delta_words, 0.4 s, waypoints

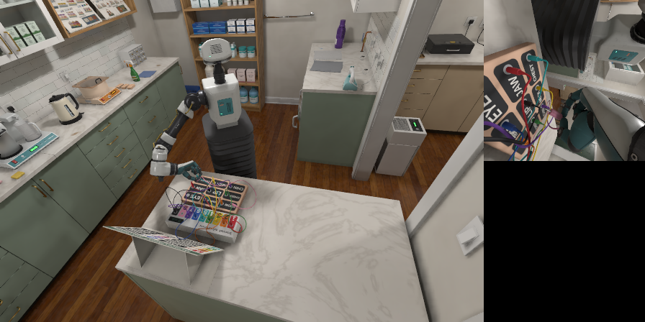R -295 868 830, 77 57 -30, 33 4 94, 0, tips 17 38 107, 21 53 109, 7 45 63, -11 43 56, -22 42 51. Base. Camera 1898, -6 68 73, 100 9 0

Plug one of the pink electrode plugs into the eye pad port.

R left 62 down 62 near 27 tipaway 3 cw 10 tipleft 2t502514492i500488492m500500501r500500500l500500500 B500500500
